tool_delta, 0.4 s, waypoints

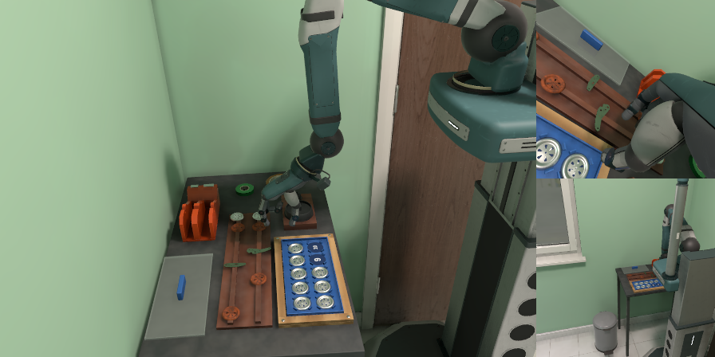R -10 635 861, -1 100 -4, -100 -1 7, 30, tips 15 16 124, 15 78 126, 6 44 74. Base. Camera 1550, -3 51 86, 100 6 0

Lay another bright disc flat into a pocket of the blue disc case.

R391608519499497521499t500500500i500500500m500500500 B500500500
